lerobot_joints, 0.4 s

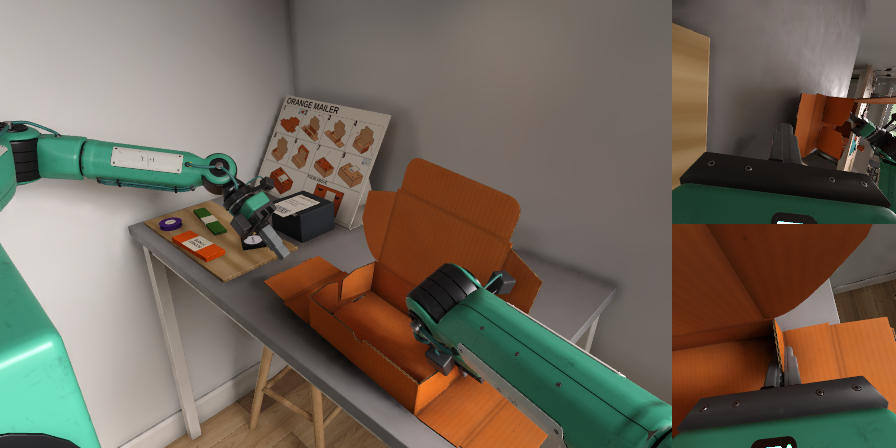R joints 83 42 -92 113 -125 71 79, 619 -137 22, 49 11 -87, -1 -99 -13, 2. L joints 95 66 -107 100 -50 47 17, 602 277 63, 19 -70 -69, -4 -71 70, 0. Torso joints 514. Base. Camera 122 -395 525, 62 65 -44, 72 -69 -2
{"right_j1.pos": 82.5, "right_j2.pos": 42.0, "right_j3.pos": -91.9, "right_j4.pos": 112.8, "right_j5.pos": -124.8, "right_j6.pos": 71.2, "right_j7.pos": 79.4, "right_grip.pos": 2, "left_j1.pos": 95.5, "left_j2.pos": 65.9, "left_j3.pos": -106.8, "left_j4.pos": 100.4, "left_j5.pos": -50.1, "left_j6.pos": 47.4, "left_j7.pos": 16.9, "left_grip.pos": 0, "t1.pos": 514.1, "forward.pos": 0.0, "left.pos": 0.0, "turn_left.pos": 0.0}

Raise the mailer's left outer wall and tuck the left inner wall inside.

{"right_j1.pos": 82.0, "right_j2.pos": 42.0, "right_j3.pos": -92.2, "right_j4.pos": 112.9, "right_j5.pos": -125.8, "right_j6.pos": 70.5, "right_j7.pos": 79.9, "right_grip.pos": 0, "left_j1.pos": 94.8, "left_j2.pos": 61.7, "left_j3.pos": -110.9, "left_j4.pos": 101.8, "left_j5.pos": -51.4, "left_j6.pos": 40.0, "left_j7.pos": 19.3, "left_grip.pos": 0, "t1.pos": 510.5, "forward.pos": 0.0, "left.pos": 0.0, "turn_left.pos": 0.0}
